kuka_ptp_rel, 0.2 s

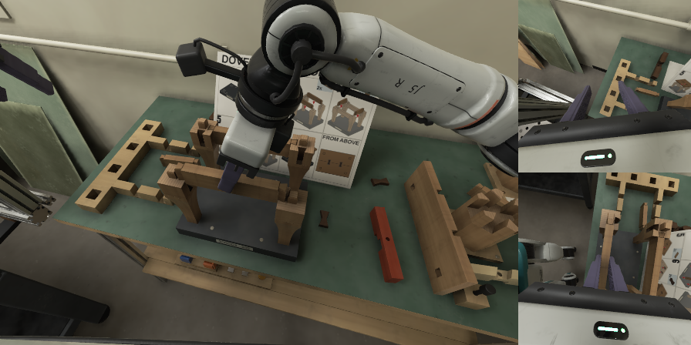R joints 80 16 -69 109 -98 91 12, 383 62 230, 7 33 -94, 98 -21 0, 17. L joints 138 78 -123 112 -103 77 50, 512 444 311, 55 17 -82, 30 -95 0, 66. Torso joints 371. Base. Head 2 52. Camera 145 2 553, 62 2 -79, 3 -100 0

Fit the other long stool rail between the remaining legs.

R: PTP_REL {A1 -0.50, A2 0.18, A3 -0.45, A4 0.19, A5 -0.56, A6 -0.44, A7 -0.08}
R: GRIP(0.0)
